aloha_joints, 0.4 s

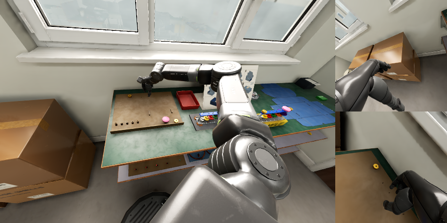R joints 104 62 -112 82 74 -42 38, 609 -425 82, -1 1 -100, 99 -12 -1, 21, tips 15 22 125, 15 73 125, 6 44 74, -10 40 67, -22 39 60. L joints 111 66 -84 128 72 -83 63, 452 241 248, 0 0 -100, -100 0 0, 96, tips 15 12 123, 21 -106 124, 4 -106 125, -13 -107 122, -28 -104 102. Torso joints 196. Base. Head -46 41. Camera 123 -61 559, 42 -54 -73, -71 -70 10
[1.933, 1.153, -1.464, 2.238, 1.258, -1.456, 1.094, 1.00, 0.015, 0.012, 0.123, 0.021, -0.106, 0.124, 0.004, -0.106, 0.125, -0.013, -0.107, 0.122, -0.028, -0.104, 0.102, 1.822, 1.082, -1.951, 1.430, 1.284, -0.741, 0.659, 0.22, 0.015, 0.022, 0.125, 0.015, 0.073, 0.125, 0.006, 0.044, 0.074, -0.010, 0.040, 0.067, -0.022, 0.039, 0.060, 0.196, 0.000, 0.000, 0.000, -0.798, 0.721]

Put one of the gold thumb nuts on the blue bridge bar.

[1.937, 1.155, -1.461, 2.241, 1.263, -1.458, 1.094, 1.00, 0.015, 0.012, 0.123, 0.021, -0.106, 0.124, 0.004, -0.106, 0.125, -0.013, -0.107, 0.122, -0.028, -0.104, 0.102, 1.715, 0.759, -1.889, 1.003, 1.508, -0.689, 0.389, 0.22, 0.015, 0.022, 0.125, 0.014, 0.073, 0.126, 0.006, 0.044, 0.075, -0.010, 0.040, 0.067, -0.022, 0.039, 0.060, 0.195, 0.000, 0.000, 0.000, -0.797, 0.721]
